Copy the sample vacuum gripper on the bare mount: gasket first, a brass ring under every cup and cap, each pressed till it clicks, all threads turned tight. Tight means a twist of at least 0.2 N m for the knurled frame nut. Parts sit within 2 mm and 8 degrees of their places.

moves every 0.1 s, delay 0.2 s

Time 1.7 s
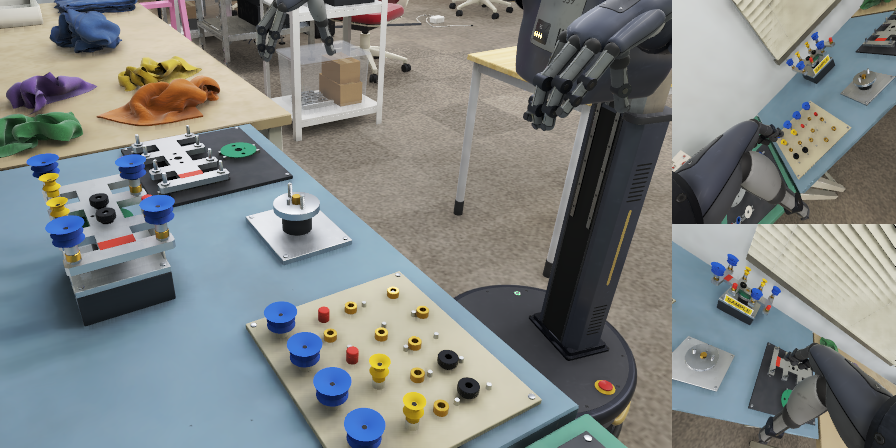C531 R485570511500600500405500469096t515488623i521606624m504606625r487607622l472604602e517549595 L571557409500600500595500531096t515512623i521394624m504394625r487393622l472396602e655559410

hold
B505500505
B518500517
B533501533
R496503496 L496503497 B545502545
L497503496 B550502549
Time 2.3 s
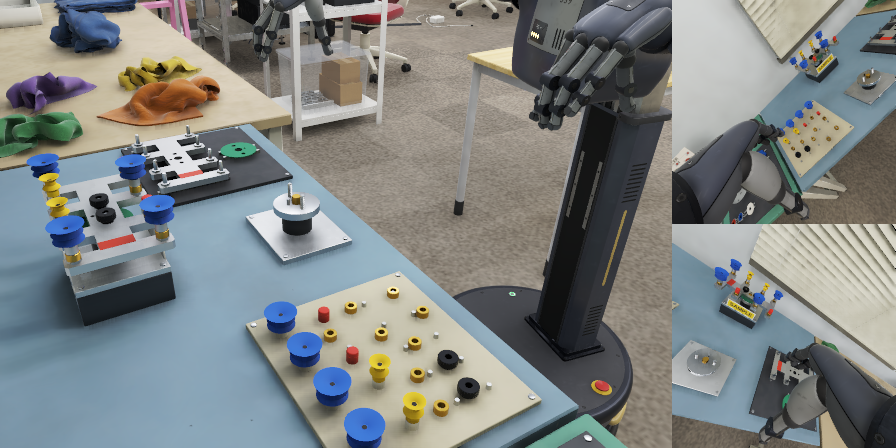C531 R482569506499600499406499466096t515488623i521606624m504606625r487607622l472604602e513549592 L572556406499600500594501534096t515512623i521394624m504394625r487393622l472396602e655559409

R499501497 B548502546
B540502539
B526501526
hold
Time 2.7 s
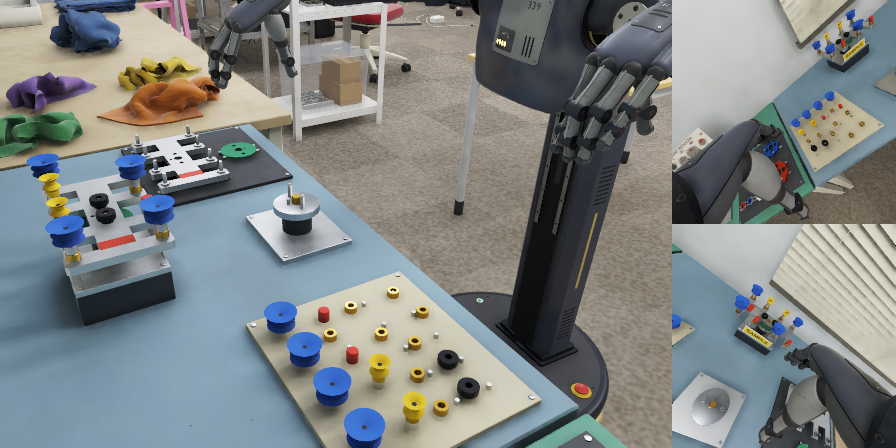C531 R469571475500600500412500453096t515488623i521606624m504606625r487607622l472604602e489548567 L572558390500600500588500547096t515512623i521394624m504394625r487393622l472396602e655560406

R502498505 L501498503
hold
L500499502
hold
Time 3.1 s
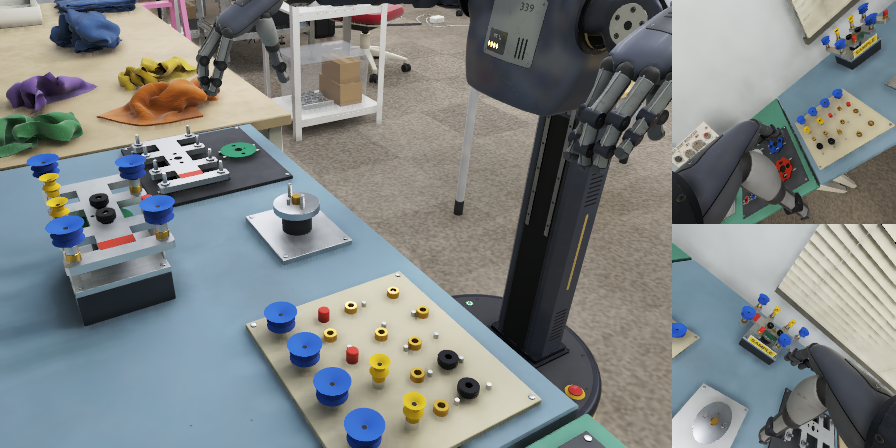C531 R468570470500600500413500450096t515488623i521606624m504606625r487607622l472604602e482548558 L573557387500600500587500550096t515512623i521394624m504394625r487393622l472396602e656559405

hold
hold
hold
R500499501
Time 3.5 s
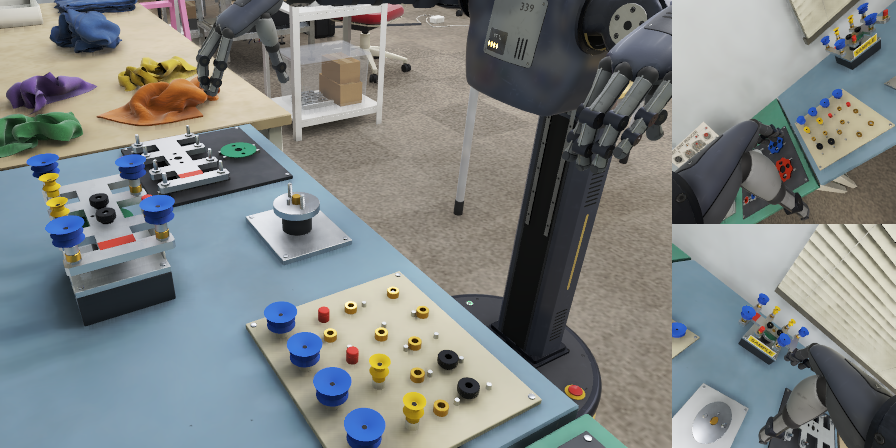C531 R468570469500600500413500450096t515488623i521606624m504606625r487607622l472604602e482549559 L573558387500600500587500550096t515512623i521394624m504394625r487393622l472396602e656559405

hold
hold
Rr500497501
Ri501500500m501500500r500476499l501488505
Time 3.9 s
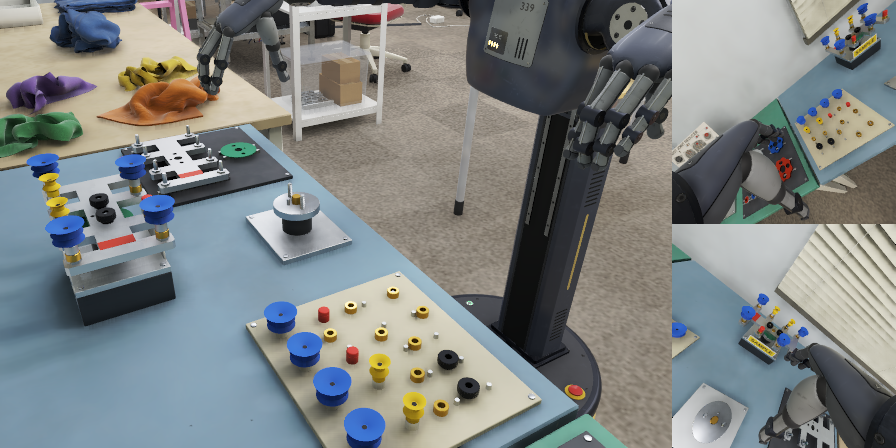C531 R468570470500600500413500450096t515488623i521606624m504606625r487607622l472604602e482548559 L573557387500600500587500550096t515512623i521394624m504394625r487393622l472396602e656559405

Ri502500500m502500500r501442481l505457504
Ri502500500r502441455l507438480
Rr503465451l505452456
Rl502481460
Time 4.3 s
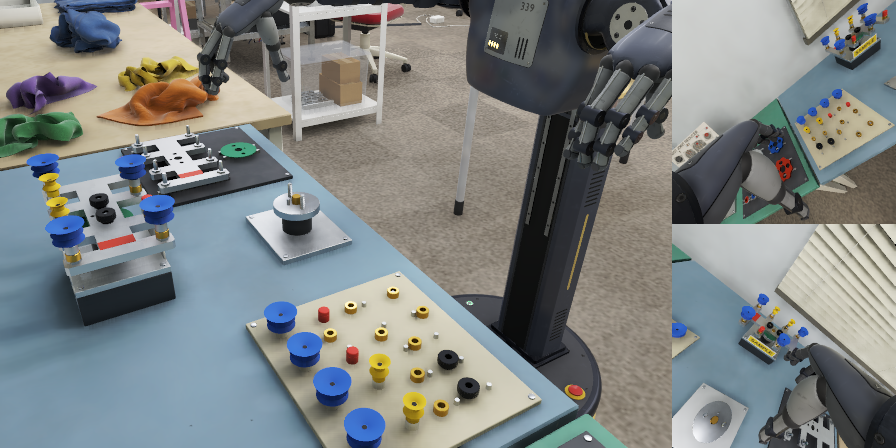C531 R468570470500600500413500450096t515488623i523605624m505606625r488560612l475572609e482548558 L573557387500600500587500550096t515512623i521394624m504394625r487393622l472396602e656559405

Rl501499477
Rl501500495
Rr500500496l500500496
Rr500501496l500500498 Lr500504501
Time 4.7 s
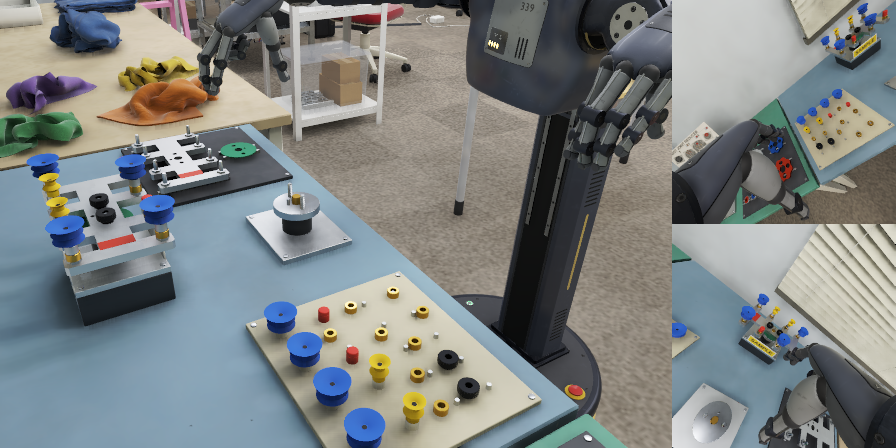C531 R468570470500600500413500450096t515488623i523606624m506606625r490540570l479539562e482548558 L573557387500600500587500550096t515512623i521394624m504394625r487393622l472396602e656559405

Li501500500m501500500r500524499l501512505
Rr500500499 Li502500500m502500500r501557481l505543504
Li502500500r502558455l507562480
Lr503536451l505548456
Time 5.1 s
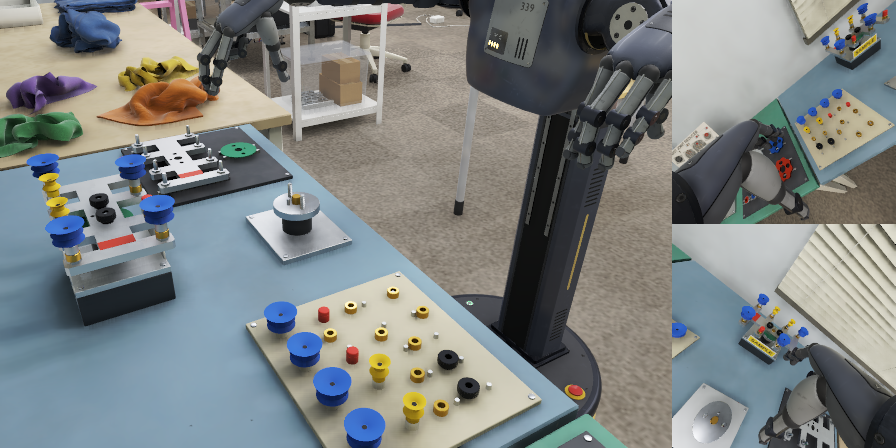C531 R468570470500600500413500450096t515488623i523606624m506606625r490541566l479539560e482548558 L573557387500600500587500550096t515512623i522395624m505394625r487411622l473404606e656559405

Lr501510470l502519460
Ll501501477
Lr500500498l501500495
R500502503500501500500t500505501i500493501m500495500 L499502500500501500500t500495501i500509501m500506500r500499495l500500496
